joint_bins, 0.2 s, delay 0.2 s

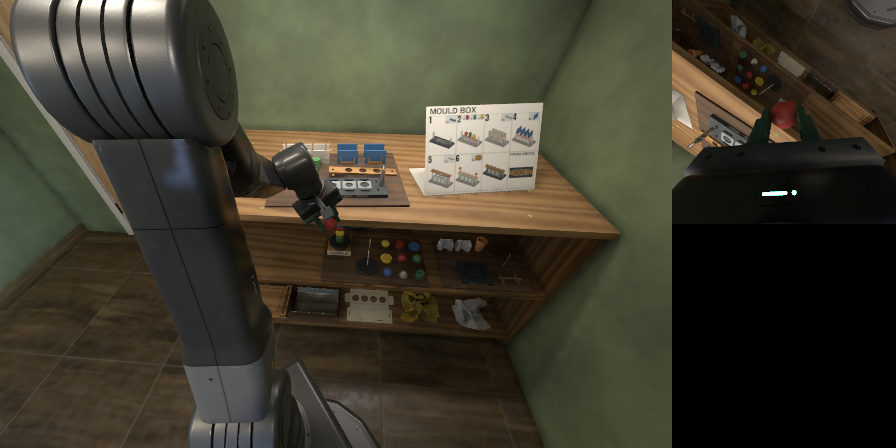R joints 33 21 105 -26 42 -13, 363 -344 941, 5 -37 -93, 5 93 -37, 35. Torso joints 381. Base. Head -34 42. Camera -100 -48 1430, 61 -42 -67, -57 -82 0

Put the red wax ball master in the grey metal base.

128 129 129 127 127 129 73 142 128 128 128 128 128
